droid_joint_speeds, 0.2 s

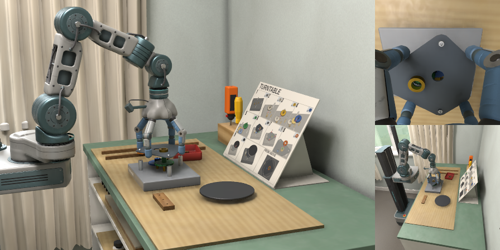R joints 69 -75 8 117 0 55 -39, 446 -124 110, 0 0 -100, 71 70 0, 129, tips 0 -73 158, 74 0 158, 0 74 158, -74 0 158. Torso joints 582. Base. Camera -41 -1891 578, 30 93 -21, 95 -32 -2

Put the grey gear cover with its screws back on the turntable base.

[0.00, 0.00, 0.02, 0.02, 0.00, -0.04, 0.00, 0.29, 0.000, 0.000, 0.000, 0.000, 0.000, 0.000, 0.000, 0.000, 0.000, 0.000, 0.000, 0.000, 0.000, 0.000, 0.000, 0.00]
